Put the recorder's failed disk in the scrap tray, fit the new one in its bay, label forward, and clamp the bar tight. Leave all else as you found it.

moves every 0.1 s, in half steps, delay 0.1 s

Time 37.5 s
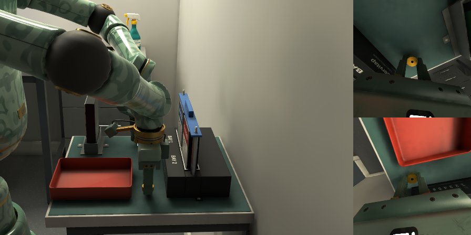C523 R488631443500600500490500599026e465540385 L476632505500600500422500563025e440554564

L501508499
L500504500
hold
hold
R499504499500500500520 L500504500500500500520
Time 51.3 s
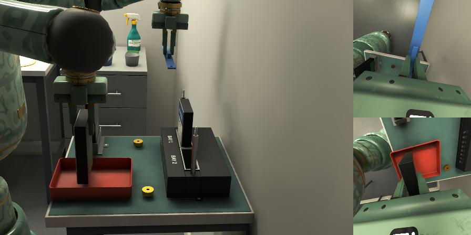C523 R450602454500600500600500509026e466532385 L494577559500600500599500510011e429542583

R499514499
R499510499
R500508500
R500504500
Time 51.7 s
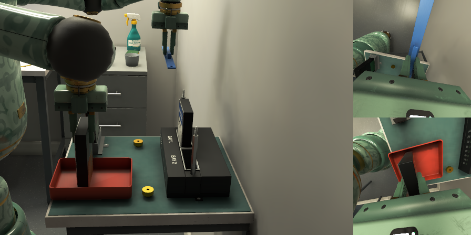C523 R450606454500600500600500509026e466535385 L494577559500600500599500510011e429542583

hold
hold
R497498500
R497502500
hold
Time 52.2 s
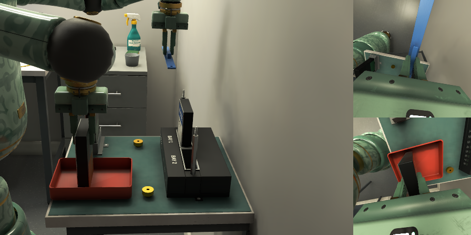C523 R450607454501600500600499509026e466536386 L494577559500600500599500510011e429542583

R499504499501500501500
hold
hold
R497508497501500501529
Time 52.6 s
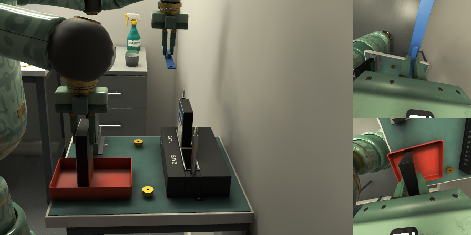C523 R450607454500600499600500509026e466536386 L494577559500600500599500511011e429542583

hold
R499502499
hold
R499496501
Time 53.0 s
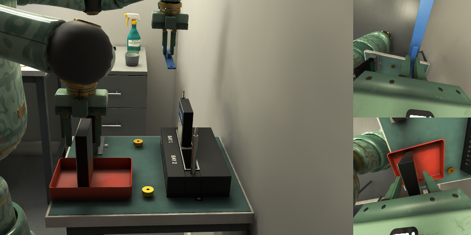C523 R450608453500600500600500509055e466536385 L494577559500600500599500510011e429542583

R500486500
R500470500
R499454499
R500442500
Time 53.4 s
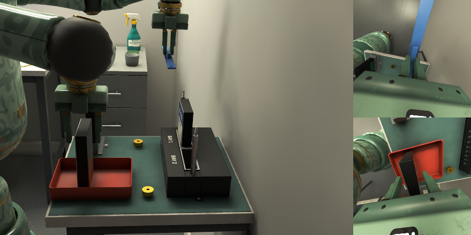C523 R450605454500600500600500509055e466535385 L494577559500600500599500510011e429542583

R500440500
R499444504
R496458526
R491474551
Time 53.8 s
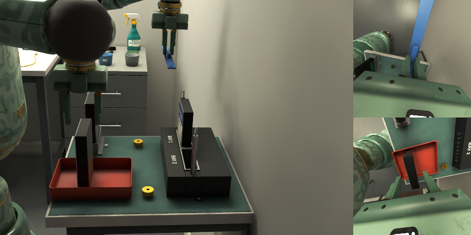C523 R450593454500600500600500509055e466527385 L494577559500600500599500510011e429542583

R489488577
R489496590
R486500595500498500500
R486500595
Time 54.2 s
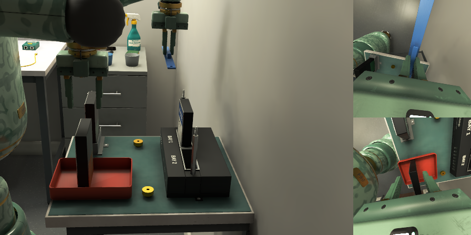C523 R448589469500600500600500509055e469526400 L494577559500600500599500511011e429542583

R486500595
R486502595501500499500
R487502588
R488500578
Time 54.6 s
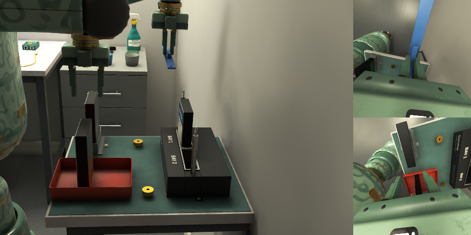C523 R445590489499600499600501510055e468526422 L494577559500600500599500510011e429542583

R491500557
R495500536
R499500516
R500500506
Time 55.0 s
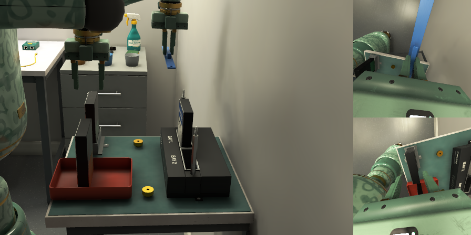C523 R443590502500600499600501510055e464527434 L494577559500600500599500510011e429542583

hold
hold
hold
R504514501e500516500
R507534504
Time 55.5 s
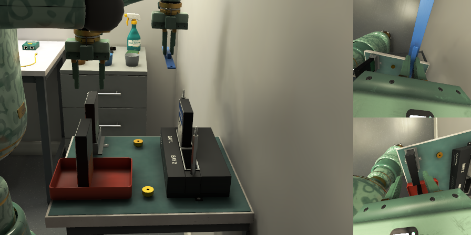C523 R443590503500600500600500510055e464527434 L494577559500600500599500510011e429542583

R504554501
R500562500
R497554500
R497538500
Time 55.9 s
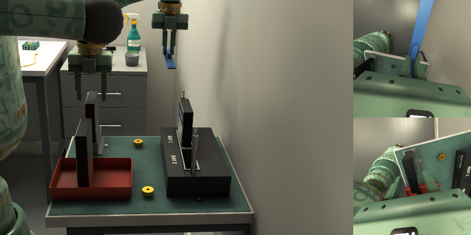C523 R445600503500600500600500510055e463534435 L494577559500600500599500510011e429542583

R499524499
R500516500
R500508500
hold
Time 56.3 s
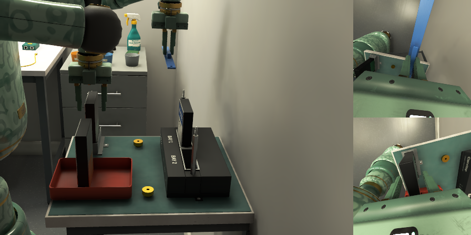C523 R444607503500600500600500510055e462538435 L494577559500600500599500510011e429542583

R499500499
R499500499500500500485
hold
hold
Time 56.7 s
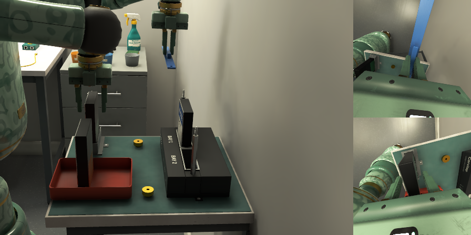C523 R444607503500600500600500510042e462538435 L494577559500600500599500510011e429542583

hold
R500500500501500499460
hold
R500500500500500500500
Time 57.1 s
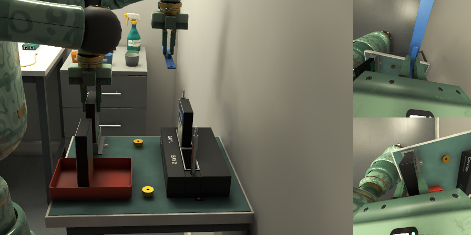C523 R444607503500600500600500510026e462538435 L494577559500600500599500510011e429542583

hold
R499496499
R499490499
R500478500
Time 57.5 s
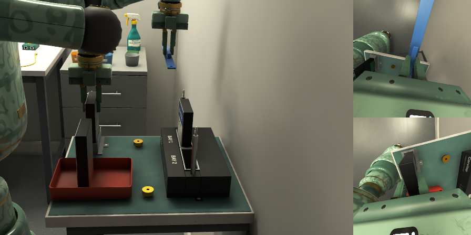C523 R444607503500600500600500510026e462538435 L494577559500600500599500510011e429542583

R500464500
R499452499
R497438500
R505434494
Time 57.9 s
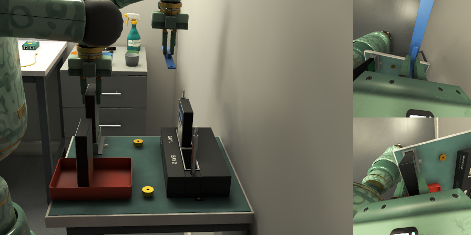C523 R444600503500600500600500510026e463534435 L494577559500600500599500510011e429542583

R516434482
R535450464e516476455
R556474445e520488437
R569492430
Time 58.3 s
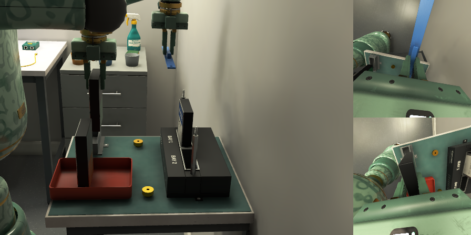C523 R450588498500600500600500510026e465526430 L494577559500600500599500510011e429542583

R573496426
R570496426
R570496429
R570496429
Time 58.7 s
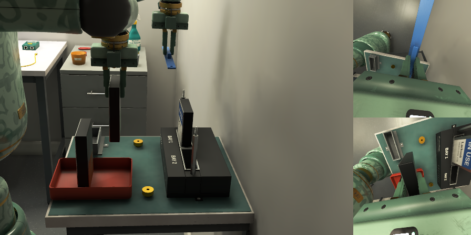C523 R465588482500600500600500510026e469525413 L494577559500600500599500510011e429542583

R572496427
R569496430
R564496436
R551494447
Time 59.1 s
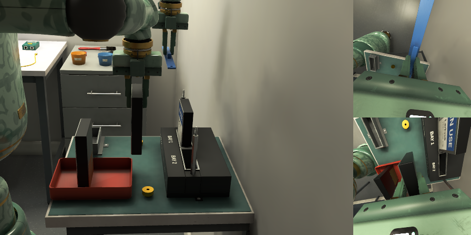C523 R480588467500600501599500510026e469523398 L494577559500600500599500510011e429542583

R535494464
R518494481
R507496493
hold
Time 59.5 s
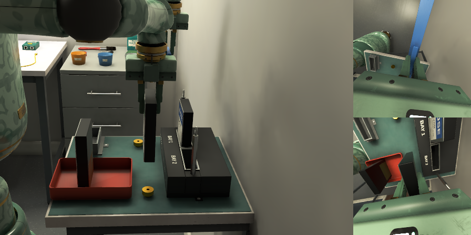C523 R487588461500600500600500510026e468522392 L494577559500600500599500510011e429542583

hold
R497494500
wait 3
R513496501
R533496503
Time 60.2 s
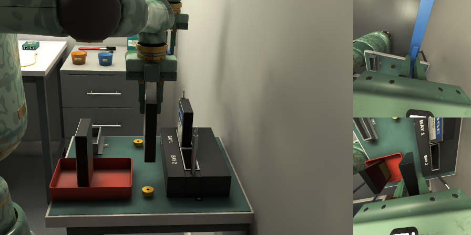C523 R487588461500600500600500510026e468522392 L494577559500600500599500510011e429542583

R556496507
R571494511
R577494511499500499500
R575494509
